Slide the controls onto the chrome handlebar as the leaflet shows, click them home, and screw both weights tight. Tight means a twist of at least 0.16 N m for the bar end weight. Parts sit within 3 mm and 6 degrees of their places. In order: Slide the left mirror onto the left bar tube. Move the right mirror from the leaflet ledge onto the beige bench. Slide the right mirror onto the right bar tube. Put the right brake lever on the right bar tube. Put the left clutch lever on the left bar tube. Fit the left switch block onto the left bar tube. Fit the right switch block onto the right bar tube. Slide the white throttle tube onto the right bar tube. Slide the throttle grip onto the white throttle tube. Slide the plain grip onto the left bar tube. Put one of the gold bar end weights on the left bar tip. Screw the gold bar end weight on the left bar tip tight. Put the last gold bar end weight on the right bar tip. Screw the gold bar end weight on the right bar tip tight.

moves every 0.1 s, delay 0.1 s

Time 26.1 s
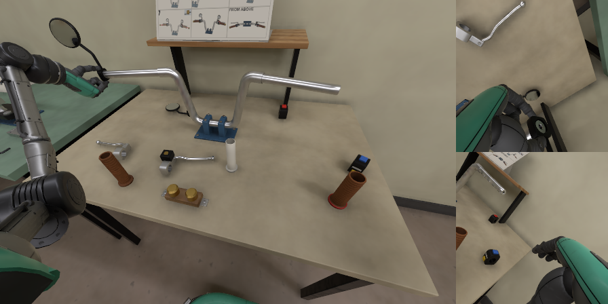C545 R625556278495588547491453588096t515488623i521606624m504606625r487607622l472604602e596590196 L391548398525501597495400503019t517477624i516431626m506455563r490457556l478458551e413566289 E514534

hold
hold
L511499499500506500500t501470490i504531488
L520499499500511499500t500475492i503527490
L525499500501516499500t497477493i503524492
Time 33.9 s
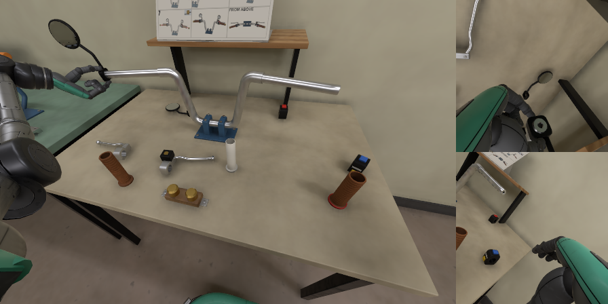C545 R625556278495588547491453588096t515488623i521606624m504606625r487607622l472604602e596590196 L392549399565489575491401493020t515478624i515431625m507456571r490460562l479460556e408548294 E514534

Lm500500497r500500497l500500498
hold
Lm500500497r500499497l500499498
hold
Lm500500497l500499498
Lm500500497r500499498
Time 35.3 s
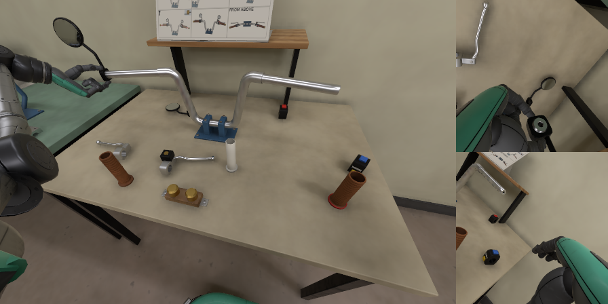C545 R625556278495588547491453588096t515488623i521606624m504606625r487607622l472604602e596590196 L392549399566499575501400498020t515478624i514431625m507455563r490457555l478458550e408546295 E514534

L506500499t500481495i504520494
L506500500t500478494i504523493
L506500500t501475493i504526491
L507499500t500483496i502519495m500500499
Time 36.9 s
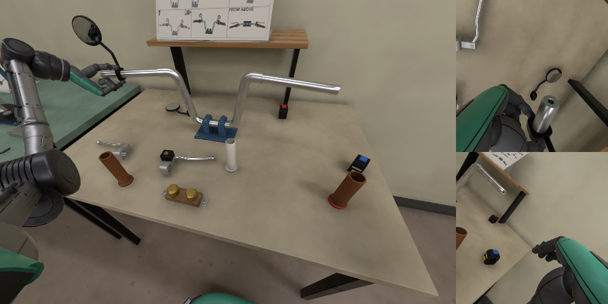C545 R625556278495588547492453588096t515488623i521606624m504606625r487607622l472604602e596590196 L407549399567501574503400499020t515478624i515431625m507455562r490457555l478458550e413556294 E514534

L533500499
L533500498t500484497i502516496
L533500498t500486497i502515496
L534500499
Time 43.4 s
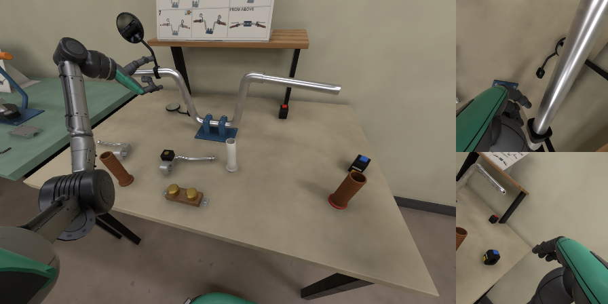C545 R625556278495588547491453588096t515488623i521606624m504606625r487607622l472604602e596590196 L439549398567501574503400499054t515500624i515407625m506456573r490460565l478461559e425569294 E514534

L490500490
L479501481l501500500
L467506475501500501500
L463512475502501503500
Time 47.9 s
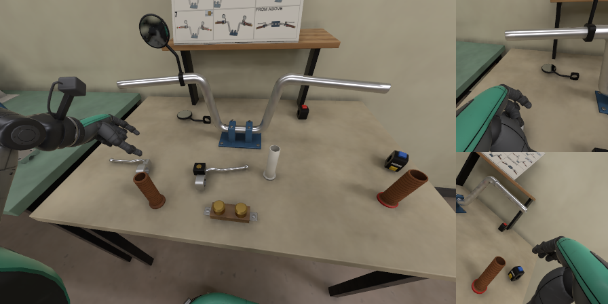C545 R625556278495588547492453588096t515488623i521606624m504606625r487607622l472604602e596590196 L437569335549584522542499409053t515499624i515407625m506456574r490460566l479461560e398582240 E514534

L500500500 B502567476
B502567476
B501566476
B501564477
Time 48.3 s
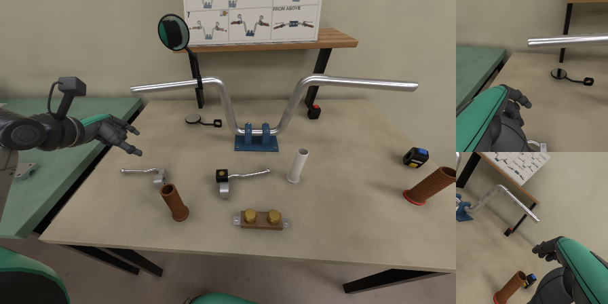C545 R625556278495588547492453588096t515488623i521606624m504606625r487607622l472604602e600590196 L437569335549584522542499409053t515499624i515407625m506456574r490460566l479461560e401582238 E514534

B501562478
B501559479
B501556480
B501552482
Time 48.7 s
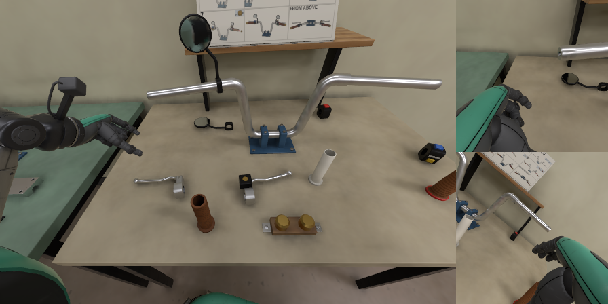C545 R625556278495588547491453588096t515488623i521606624m504606625r487607622l472604602e599590196 L437569335549584522542499409053t515499624i515407625m506456574r490460566l479461560e400582239 E514534

B501548483
B501542485
B501536487
B500530489
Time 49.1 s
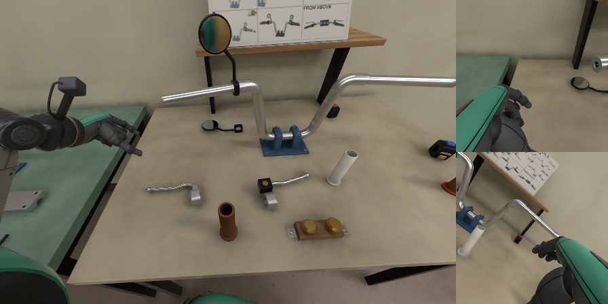C545 R625556278496588547491453588096t515488623i521606624m504606625r487607622l472604602e599590196 L437569335550584522542499409053t515499624i515407625m506456574r490460566l479461560e400582239 E514534

B500524491
B500518494
B500511496
hold
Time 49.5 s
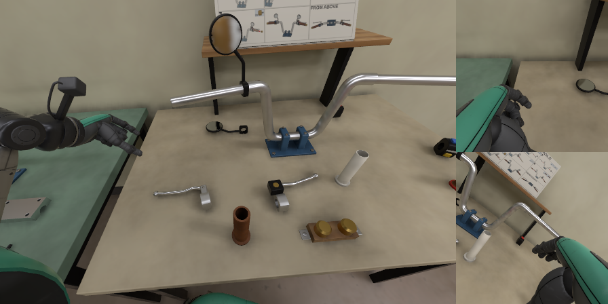C545 R625556278495588547491453588096t515488623i521606624m504606625r487607622l472604602e597590196 L437569335550584522542499409053t515499624i515407625m506456574r490460566l479461560e399582240 E514534

hold
L502499499500501501500
L503502501500504504500
L505505504501507509500
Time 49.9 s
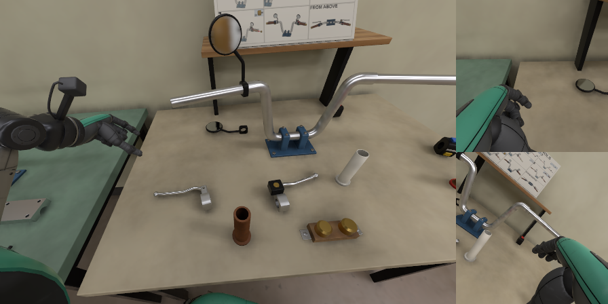C545 R625556278495588547492453588096t515488623i521606624m504606625r487607622l472604602e596590196 L437569335549585522541500409053t515499624i515407625m506456574r490460566l479461560e397582240 E514534

L511508511501512513500
L518509519500515516500
L526511534500515514500
L531512547499513510500
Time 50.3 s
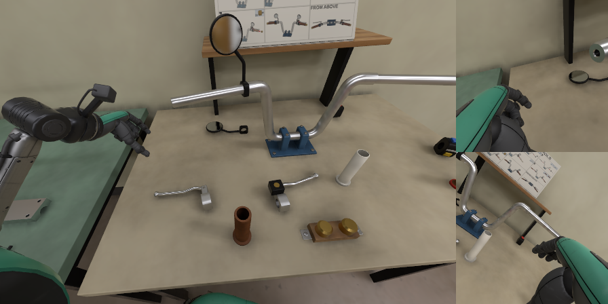C545 R625556278495588547491453588096t515488623i521606624m504606625r487607622l472604602e596590196 L443573340535593515524506403053t515499624i515407625m506456574r490460566l479461560e393576246 E514534

L531512555498509505500e504475558
L529510558498505500500e522493556
L531510559498503498500e537507552
L533509558499503497500
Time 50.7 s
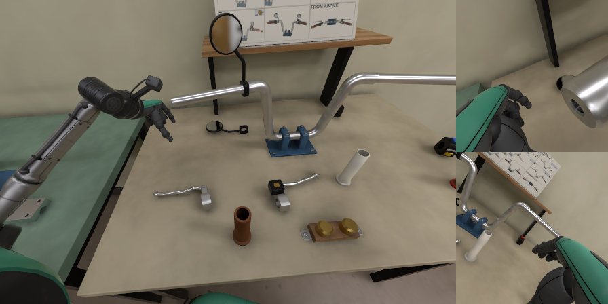C545 R625556278495588547491453588096t515488623i521606624m504606625r487607622l472604602e596590196 L455578362531595507511504401053t515500624i515407625m506456574r490460566l479461560e394566268 E514534

L534510557499502498500
L534511556499502498500
L535512554
L534513549500501499500
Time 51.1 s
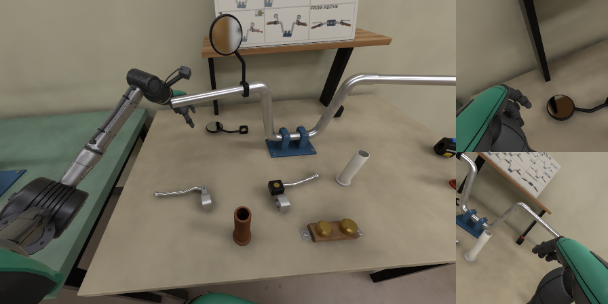C545 R625556278495588547492453588096t515488623i521606624m504606625r487607622l472604602e596590196 L468583385533594502508500400053t515500624i515407625m506456574r490460566l479461560e413568287 E514534

L528512538
L522509527501500499500
L513505515
hold
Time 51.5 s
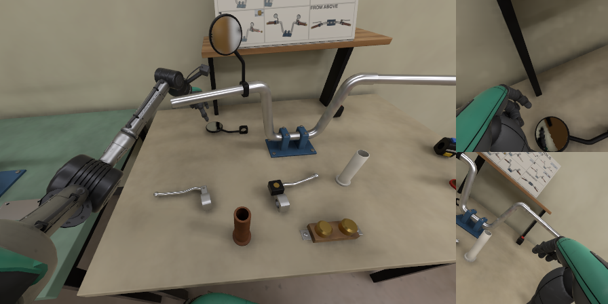C545 R625556278495588547492453588096t515488623i521606624m504606625r487607622l472604602e596590196 L478588399534594501506499400053t515499624i515407625m506456574r490460566l479461560e430564298 E514534

hold
hold
hold
Lt500502500i501498500m500500504
Lt500505500i504494500m499497522
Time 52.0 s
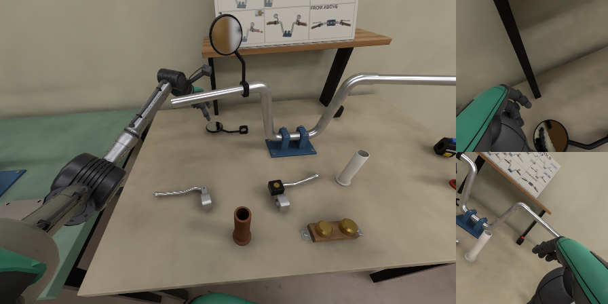C545 R625556278495588547492453588096t515488623i521606624m504606625r487607622l472604602e596590196 L479588400534594502507500400053t515500624i515407625m506456575r490460566l479461560e431564298 E514534

Lt500509499i506490499m499475542
Lt500510499i507490499m500451543
Lm501444526
Lt500504499m501465507
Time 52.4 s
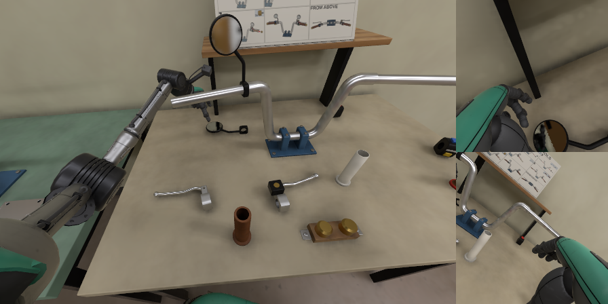C545 R625556278495588547492453588096t515488623i521606624m504606625r487607622l472604602e596590196 L479588400534594502507500400079t515508624i521396625m505433618r490460566l479461560e431564299 E514534

Lm501482500
hold
hold
hold
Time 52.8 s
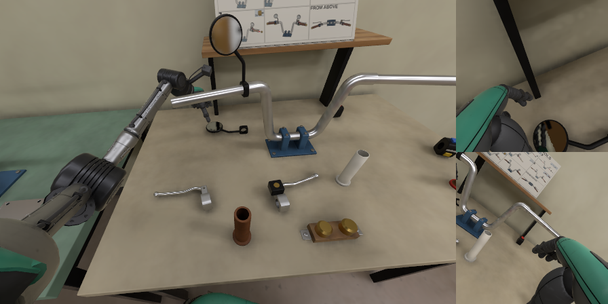C545 R625556278495588547492453588096t515488623i521606624m504606625r487607622l472604602e596590196 L479588400534594502507500400096t515512623i523394624m506394625r490460566l479461560e431564298 E514534

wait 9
L502513500t500497501i500503501m500503500
L505526500
L507536500
L506535501
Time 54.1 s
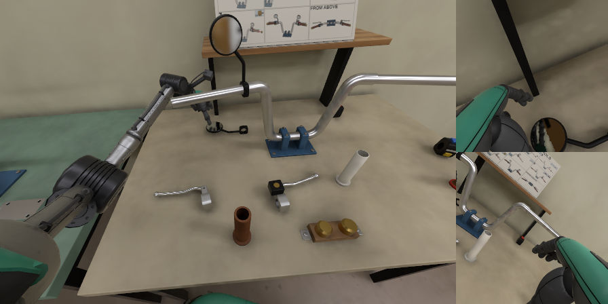C545 R625556278495588547491453588096t515488623i521606624m504606625r487607622l472604602e596590196 L480593400534594502507500400096t515511623i523396625m506396625r490460566l479461560e432566298 E514534

L506531501
L505524500
L502513500
hold
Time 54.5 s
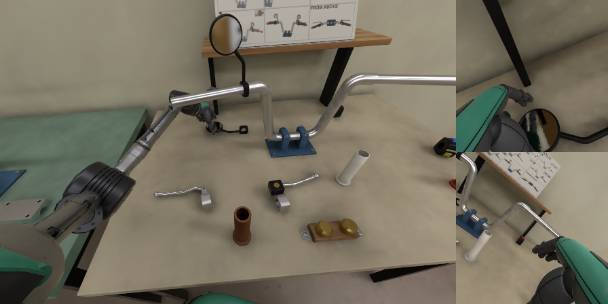C545 R625556278495588547492453588096t515488623i521606624m504606625r487607622l472604602e596590196 L482606400534594502507500400096t515510624i523397625m506397625r490460566l479461560e435569296 E514534

hold
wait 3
L499500500
hold
hold
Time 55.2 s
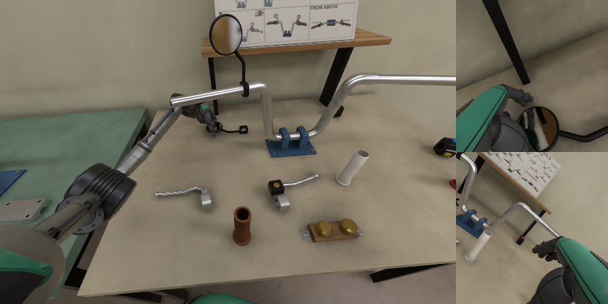C545 R625556278495588547492453588096t515488623i521606624m504606625r487607622l472604602e596590196 L482607400534594502507500400096t515510624i523397625m506397625r490460566l479461560e435570296 E514534

hold
L501500499t500493501i500505500m500505500
hold
L501499499t500494500i500504500m500505500
Lt500496500i500504500m500505500
Lt500496500i500505500m500505500
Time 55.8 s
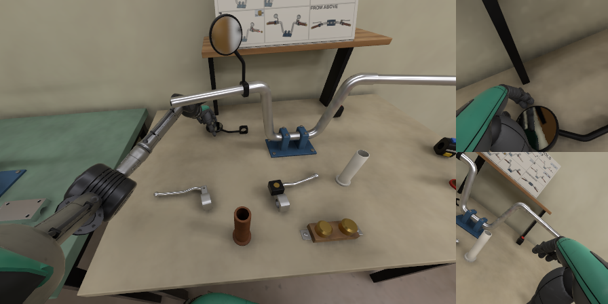C545 R625556278495588547492453588096t515488623i521606624m504606625r487607622l472604602e596590196 L483607400534594502507500400086t515503625i523402625m506401625r490460566l479461560e435570296 E514534

Lt500495500m500505500
Li500504500m500505500
Lt500496500i500505500m500505500
Lt500496500m500505500
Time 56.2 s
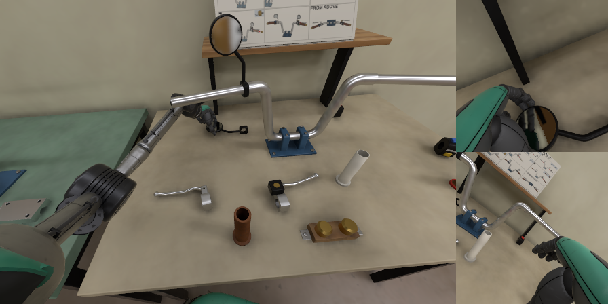C545 R625556278495588547492453588096t515488623i521606624m504606625r487607622l472604602e596590196 L483607400534594502507500400075t515497624i523408625m506408625r490460566l479461560e435570296 E514534

Lt500499500i501500500m500501500
Lt500487500i500505500m500505499r500500499l500500499
Lt501473499i499512501m500511499r500500497l500500497
Lt502464496i499517500m500516498
Lt502466496m500517498r500500497l501500497
Lt502466495i499518499m500518498r500500497
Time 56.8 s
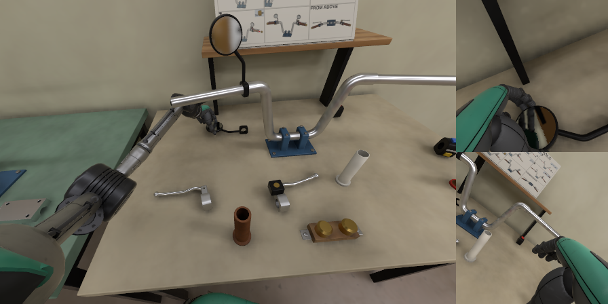C545 R625556278495588547492453588096t515488623i521606624m504606625r487607622l472604602e596590196 L483607400534594502507500400069t515494625i524410626m506410625r490460563l479461557e435570296 E514534

L500500500l501499498
Lr500500497l500500498
hold
L500498499r500499497l500500498
L497486498
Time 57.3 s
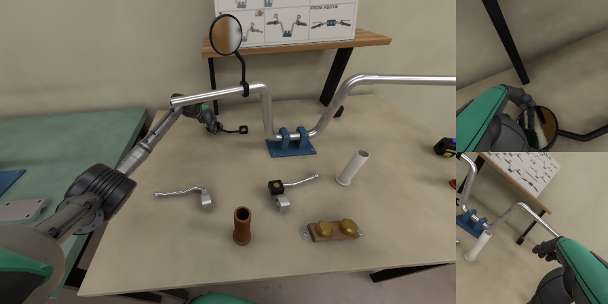C545 R625556278495588547492453588096t515488623i521606624m504606625r487607622l472604602e596590196 L483607400534594502507500400069t515494625i524411626m506410625r490460559l479461554e435570296 E514534

L492473496
L477465489r500499498l500499499
L461467480499500500500e462497489
L450472472497503499500
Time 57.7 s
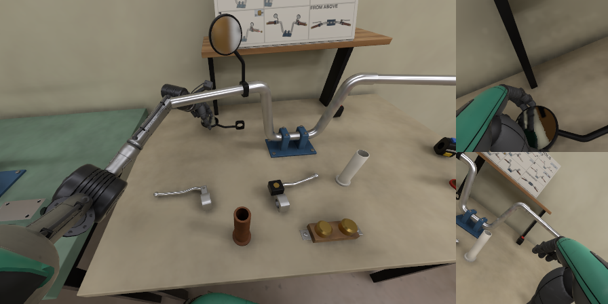C545 R625556278495588547492453588096t515488623i521606624m504606625r487607622l472604602e596590196 L476597397534594503507500400069t515494625i524411626m506411625r490459557l478460552e430569295 E514534

L449478466493508497500r499498499l500499499
L457486456489514496500
L469491448486519495500
L483494440485521494500
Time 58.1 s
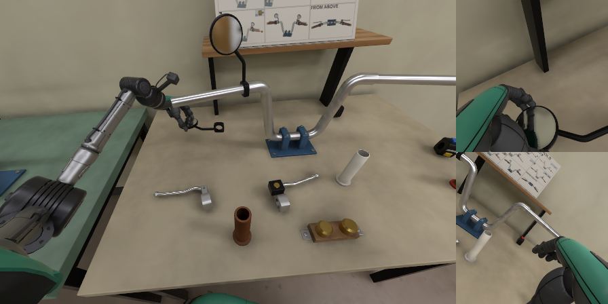C545 R625556278495588547491453588096t515488623i521606624m504606625r487607622l472604602e596590196 L458589381537592489494490401069t515494625i524411626m506411625r490457556l478458551e413568287 E514534

L493495437485520494500
L500497435486519494500
L502497435487518495500
L502498434488516495500
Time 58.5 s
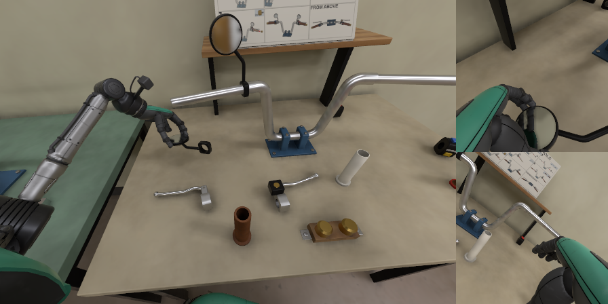C545 R625556278495588547491453588096t515488623i521606624m504606625r487607622l472604602e596590196 L456587355537585462467474409069t515494625i524411626m506411625r490457556l478458551e402568278 E514534

L502498434489514496500
L503494435492510497500t504466495i498518499
L507488439494506498500
L524481452
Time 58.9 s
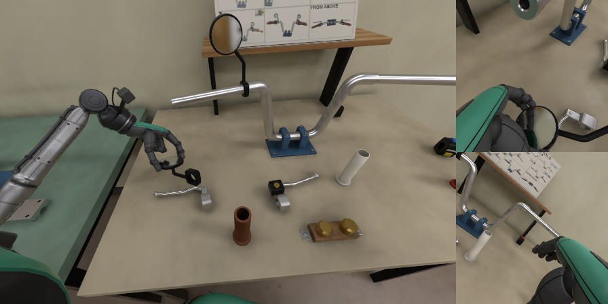C545 R625556278495588547491453588096t515488623i521606624m504606625r487607622l472604602e596590196 L457585328533578447452466419069t516494625i524411626m506411625r490457556l478458551e393568265 E514534

L543475467496501500500
L556472480496502501500
L560472488496503502500
L562474493497505502500e540504552
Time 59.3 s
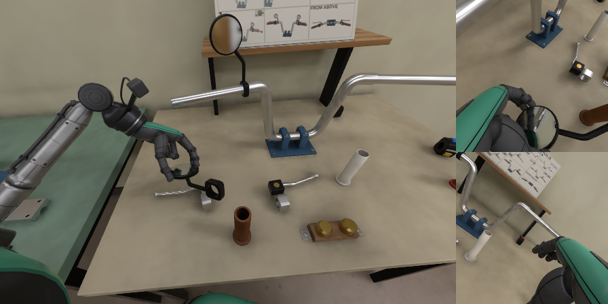C545 R625556278495588547492453588096t515488623i521606624m504606625r487607622l472604602e596590196 L474575315531576442450461422069t517494625i524411626m506411625r490457556l478458551e393566266 E514534

L563475495497508502500t501466494
L565476496497510503500e555493554
L566478496498512503500e555483549
L564483496498514503500e554476542
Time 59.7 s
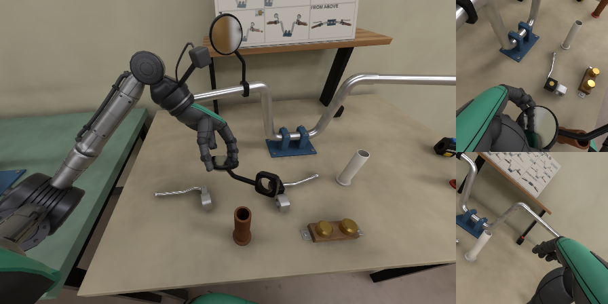C545 R625556278495588547491453588096t515488623i521606624m504606625r487607622l472604602e596590196 L500565312520574436443455431069t516494624i524411626m506411625r490457556l478458551e412566288 E514534

L560488496499516503500e555478534
L548493497499515502500e548483523
L534497497500513501500e534487514
L517499498500508500500e516492506
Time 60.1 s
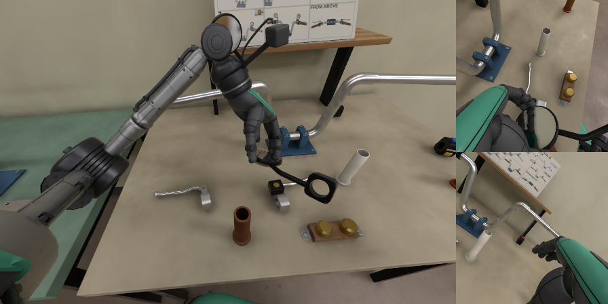C545 R625556278495588547492453588096t515488623i521606624m504606625r487607622l472604602e596590196 L521561311502573432432451446069t516494624i524411626m506411625r490457556l478458551e434557302 E514534

hold
L500499500
hold
hold
